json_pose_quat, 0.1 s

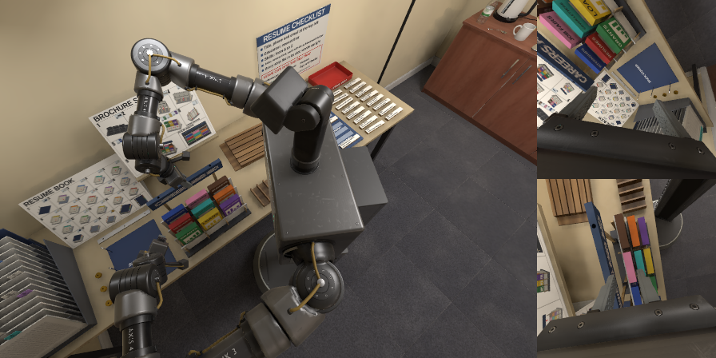R 437 -181 369, -22 -13 -97, -51 86 0, 36. L 532 73 356, 34 -44 -83, 44 85 -28, 98. Base. Camera 158 306 1184, -3 -49 -87, -99 12 -3
{"right": {"position": [0.437, -0.181, 0.369], "rotation": [0.124, 0.263, -0.956, 0.034], "gripper": 0.036}, "left": {"position": [0.532, 0.073, 0.356], "rotation": [0.220, 0.191, 0.937, -0.193], "gripper": 0.098}, "base": [0.000, 0.000, 0.000]}

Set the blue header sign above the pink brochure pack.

{"right": {"position": [0.407, -0.129, 0.377], "rotation": [0.126, 0.262, -0.956, 0.032]}, "left": {"position": [0.532, 0.074, 0.356]}}
